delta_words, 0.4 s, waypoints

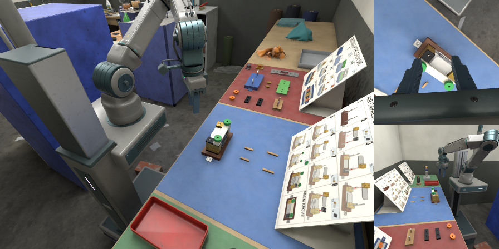R 4 361 512, 0 100 -1, -26 1 97, 42. Base. Camera 588, -4 66 75, 100 5 0

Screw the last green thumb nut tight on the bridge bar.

done
